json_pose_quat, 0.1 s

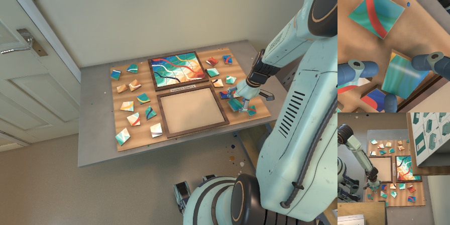R 355 -222 53, 1 0 -100, -18 98 0, 51, tips 0 -30 138, 33 14 140, -33 14 140. Base. Camera 37 194 685, 47 -11 -87, -23 -97 0
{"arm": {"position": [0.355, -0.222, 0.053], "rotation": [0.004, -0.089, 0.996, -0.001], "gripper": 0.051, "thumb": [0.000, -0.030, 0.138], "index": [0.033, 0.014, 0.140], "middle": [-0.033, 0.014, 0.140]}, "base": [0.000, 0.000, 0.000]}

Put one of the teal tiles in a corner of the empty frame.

{"arm": {"position": [0.368, -0.206, 0.070], "rotation": [0.004, 0.026, 1.000, -0.001], "gripper": 0.036, "thumb": [0.000, -0.029, 0.138], "index": [0.022, 0.012, 0.137], "middle": [-0.022, 0.012, 0.137]}}
